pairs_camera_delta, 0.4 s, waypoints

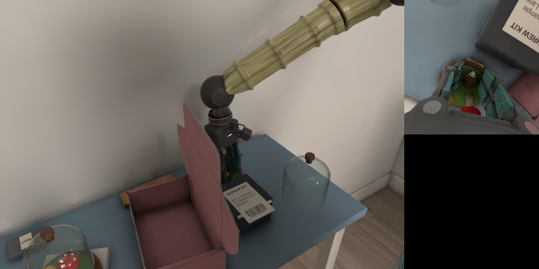R 69 96 914, 14 87 47, -75 40 -53, 44. Base. Camera 654, -5 -83 -56

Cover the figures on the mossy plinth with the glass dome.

position x=+31 y=-93 z=-79 rotation rx=+2.2 ry=+1.1 rz=+3.1 | base forward=+0 left=+0 turn_left=+0.0
